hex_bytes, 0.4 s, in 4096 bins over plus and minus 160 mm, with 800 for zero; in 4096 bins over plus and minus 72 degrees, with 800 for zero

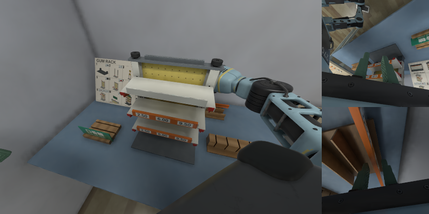R 335 477 548, 41 91 -11, 23 1 97, 28. L -278 188 61, 45 89 8, -42 14 90, 28. Base. Head -26 43. Camera 522, 0 69 73, 100 0 0

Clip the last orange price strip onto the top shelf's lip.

800800800800800800FFF800800800800800800BFD800800800800800
